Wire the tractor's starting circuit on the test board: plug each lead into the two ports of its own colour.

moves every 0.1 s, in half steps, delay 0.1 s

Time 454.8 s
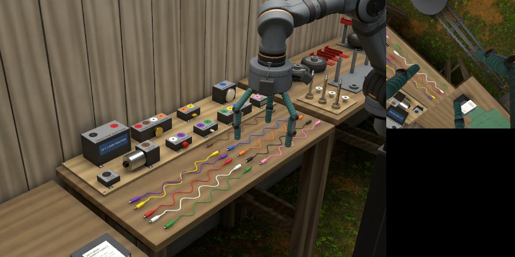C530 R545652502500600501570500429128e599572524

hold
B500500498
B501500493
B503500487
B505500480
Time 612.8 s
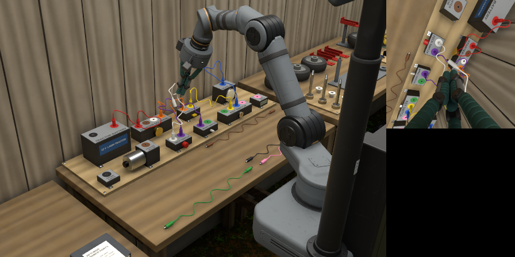C530 R488680625468592522413480455002e549605562

R421562560516502527500
R444562543510502518500
R475536520
R497512503
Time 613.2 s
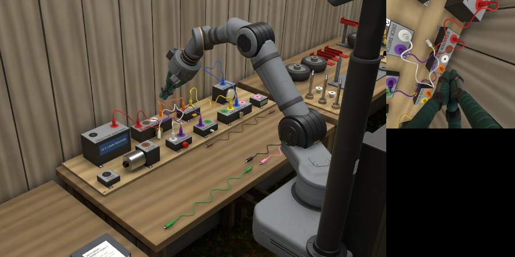C530 R474691636454584531416471454002e544612569

hold
hold
hold
hold
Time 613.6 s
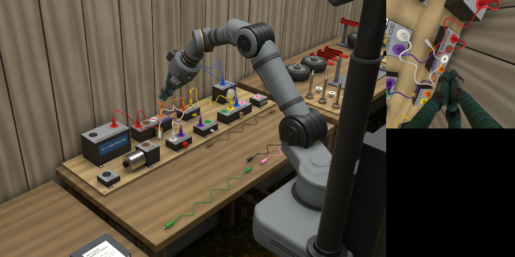C530 R474691636454583531416471454002e544613569

hold
R500500500
hold
hold
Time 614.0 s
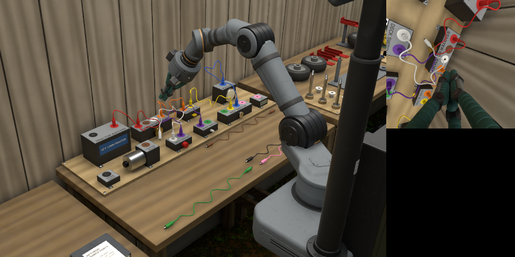C530 R474691636454583531416471454002e544613569

hold
hold
hold
hold
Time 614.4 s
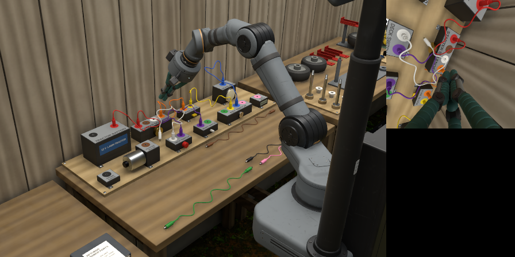C530 R474691636454583531416471454002e544613569

hold
hold
hold
hold
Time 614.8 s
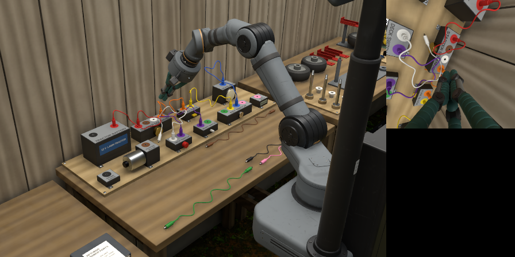C530 R474691636454583531416471454002e544613569

hold
hold
hold
R501506493492510500519
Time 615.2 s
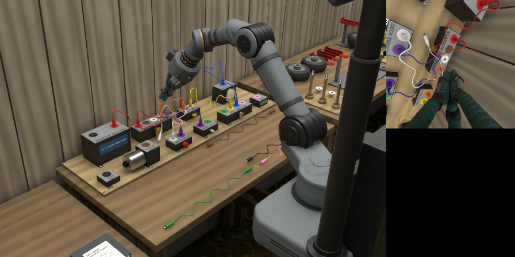C530 R474691636454583531416471454002e544613569

R504512484480520500500
R503518477472530500500
R504522473465536499500
R505524472460538500500
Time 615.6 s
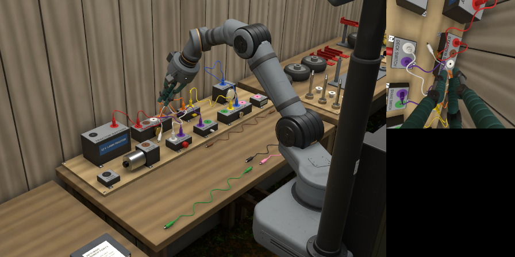C530 R475694632459588524410465475019e542614570

R505526472460538500500
R505526472462538499500
R504526473462538499500
R503528477460538500500
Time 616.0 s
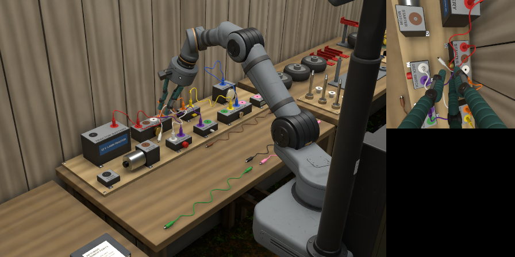C530 R476699626464593509408463513021e537618573

R503528480463538500500
R501526484469532500500
R498526490473526502500
R494538494483516500500
